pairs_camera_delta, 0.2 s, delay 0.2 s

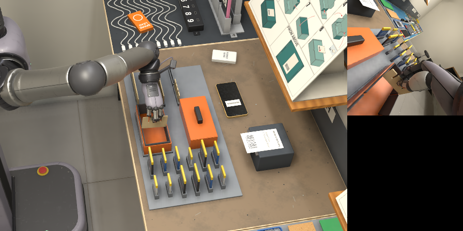R -56 4 1753, -8 70 71, 24 70 -67, 0, tips 13 35 105, 20 46 105, 5 45 105, -9 34 48. Base. Camera 1433, 3 -65 -76

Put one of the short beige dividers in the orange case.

position x=+2 y=+6 z=+7 thumb thumb_x=+1 thumb_y=+11 thumb_z=-4 index index_x=-1 index_y=-4 index_z=-1 middle middle_x=+0 middle_y=-6 middle_z=-2 ring ring_x=+0 ring_y=+0 ring_z=+0 | base forward=+0 left=+0 turn_left=+0.0
